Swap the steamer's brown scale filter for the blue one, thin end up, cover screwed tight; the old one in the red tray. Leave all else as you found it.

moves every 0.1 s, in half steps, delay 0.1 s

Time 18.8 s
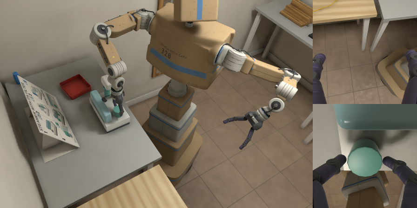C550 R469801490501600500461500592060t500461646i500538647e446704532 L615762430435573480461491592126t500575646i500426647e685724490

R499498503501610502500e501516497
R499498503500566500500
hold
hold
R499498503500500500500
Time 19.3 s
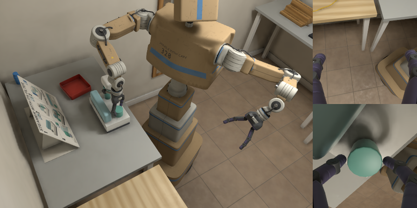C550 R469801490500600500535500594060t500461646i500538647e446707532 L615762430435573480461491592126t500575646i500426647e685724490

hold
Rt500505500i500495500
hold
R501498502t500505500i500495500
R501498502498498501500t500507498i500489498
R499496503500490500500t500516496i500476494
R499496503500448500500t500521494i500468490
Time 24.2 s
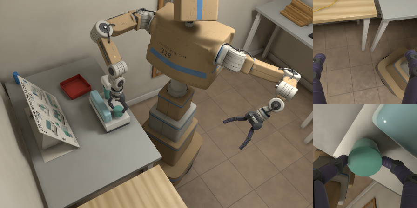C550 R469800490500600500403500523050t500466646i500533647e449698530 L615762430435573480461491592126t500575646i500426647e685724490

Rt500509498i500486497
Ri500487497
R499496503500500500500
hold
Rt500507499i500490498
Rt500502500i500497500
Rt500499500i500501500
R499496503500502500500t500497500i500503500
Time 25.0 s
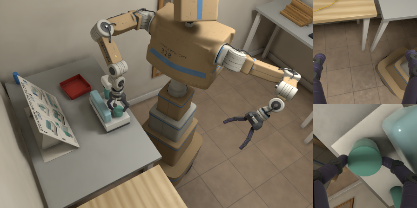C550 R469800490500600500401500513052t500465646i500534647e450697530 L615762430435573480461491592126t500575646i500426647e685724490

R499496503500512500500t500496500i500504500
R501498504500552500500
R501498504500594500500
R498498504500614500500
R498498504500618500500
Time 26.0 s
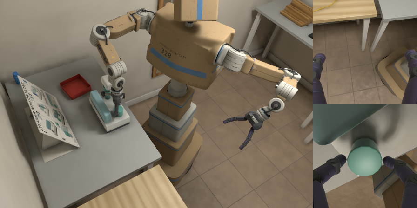C550 R469800490500600500516500599060t500461646i500538647e446706532 L615762430435573480461491592126t500575646i500426647e685724490

R499498503500522500500
R499498503
hold
Rt500505500i500495500
hold
Rt500505500i500495500
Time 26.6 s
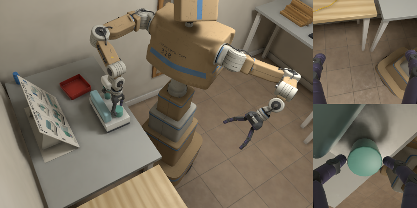C550 R469800490500600500534500594059t500462646i500537647e445707533 L615763430435573480461491592126t500575646i500426647e685724490

R499496503498498501500t500506499i500491498
R499496503498490501500t500513497i500481495
R499498503500450500500t500516496i500476493
R499496503500406500500t500514497i500480495
R499496503500386500500e512472492
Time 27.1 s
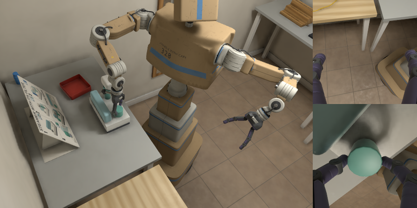C550 R469800490500600500518500598050t500467646i500533646e446707532 L615762430435573480461491592126t500575646i500426647e685724490

R499496503500384500500t500512497i500483496
R499496503500382500500t500511498i500485497
R499496503500380500500t500510498i500486497
R501496504500382500500t500509498
R501496504500390500500i500487497
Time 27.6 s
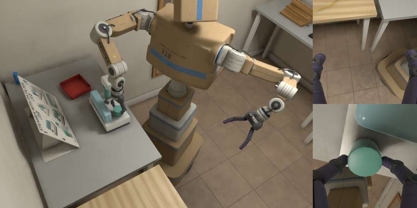C550 R469800490500600500421500561050t500467646i500533646e448700531 L615762430435573480461491592126t500575646i500426647e685724490

R499496503499432498500
R498496504499478498500
R499498506500496500500t500510498i500485497
hold
Rt500508499i500489498
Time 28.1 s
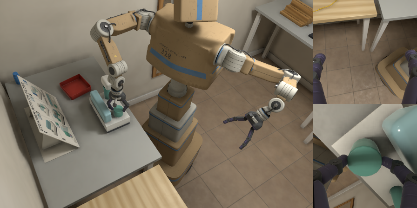C550 R469800490500600500401500513050t500466646i500533646e449697530 L615762430435573480461491592126t500575646i500426647e685724490

Rt500503500i500496500
Rt500499500i500501500
R499498503500502500500t500497500i500503500
R499498503500512500500t500496500i500504500
R499498503500552500500
R499498503500596500500
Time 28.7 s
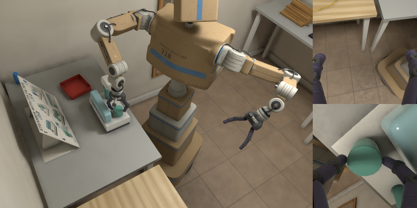C550 R469800490500600500402500522057t500462646i500536647e449698530 L615762430435573480461491592126t500575646i500426647e685724490

R499498503498614501500
R499498503498616501500i500501500
R499498503500616500500e496516501
R501498502500616500500
R501498502500618500500
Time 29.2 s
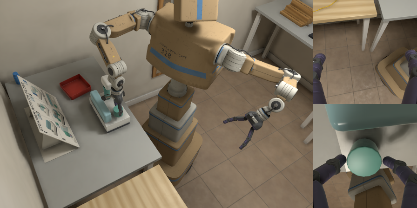C550 R469800490500600500472500596060t500461646i500538647e447703532 L615762430435573480461491592126t500575646i500426647e685724490

R499498503500610500500
R498498504500566500500
R498498504500522500500
hold
hold
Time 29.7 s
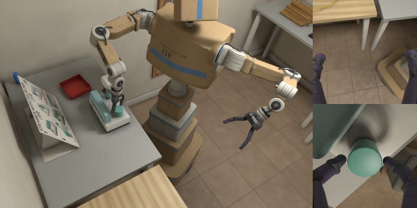C550 R469800490500600500535500594060t500461646i500538647e445707533 L615763430435573480461491592126t500575646i500426647e685724490

R501498502t500505500i500495500
hold
R502498503t500505500i500495500
R502498503500490500500t500507498i500490498
R499498503500448500500t500516496i500476494
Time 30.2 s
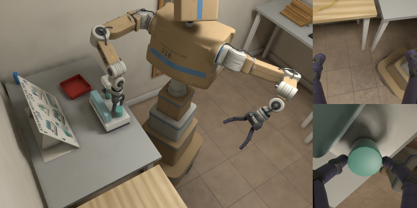C550 R469800490500600500532500595052t500465646i500534647e446707532 L615762430435573480461491592126t500575646i500426647e685724490

R499496503500406500500t500523493i500468489
R499496503500386500500t500519495i500471491
R499496503499384498500i500474493e508474494
R499494503499384498500t500515497i500477495
R499494503498382501500t500514497i500480495
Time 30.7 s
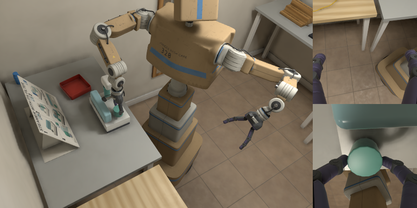C550 R469800490500600500445500583049t500467646i500533646e447703531 L615762430435573480461491592126t500575646i500426647e685724490

R499494503498384501500t500512498i500481496
R499494503499392498500t500511498i500483496
R499496503499434498500i500484497
R499496503500476500500t500510498i500485497
Ri500486497
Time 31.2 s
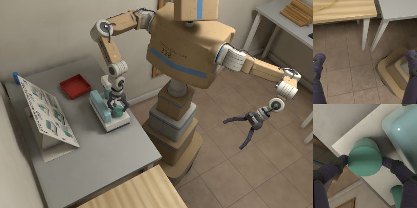C550 R469800490500600500401500513050t500467646i500533647e449698530 L615762430435573480461491592126t500575646i500426647e685723490

Rt500509498
Ri500487497
hold
hold
R498494501
hold
Rt500510498i500486497
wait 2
Rt500505499i500493499
Rt500500499i500500501
R499494503499504498500t500498500i500502500
R499496503499512498500t500496500i500504500
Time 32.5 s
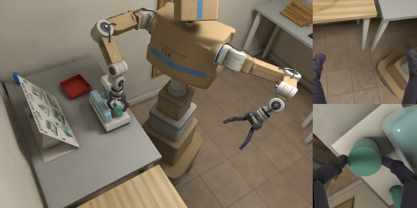C550 R469799490500600500401500514054t500464646i500535647e449697530 L615762430435573480461491592126t500575646i500426647e685723490

R499498503500552500500
R499498503500594500500
R501498504500612500500e495516503
R501498504500616500500
R501498504500618500500
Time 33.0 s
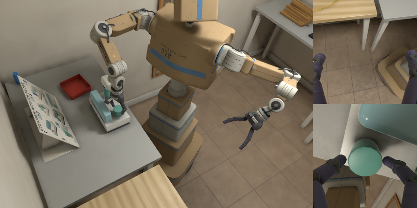C550 R469799490500600500442500581059t500462646i500537647e447701532 L615763430435573480461491592126t500575646i500426647e685725490

R499498503500618500500
R499500503500618500500
R499498503500610500500
R499498503500568500500
R499498503500522500500
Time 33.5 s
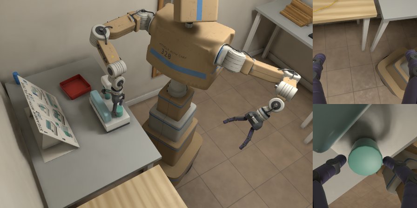C550 R469799490500600500531500595059t500461646i500537647e445706533 L615762430435573480461491592126t500575646i500426647e685725490

hold
hold
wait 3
R499500503
hold
hold
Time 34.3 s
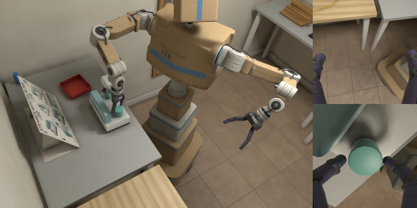C550 R469800490500600500535500594059t500461646i500537647e445707533 L615762430435573480461491592126t500575646i500426647e685725490

hold
Rt500505500i500495500
R499498506
R499498506500498500500t500505500
R499498503500490500500t500506499i500490498
R499496503500450500500t500515497i500477494
R499496503500406500500t500521494i500469490
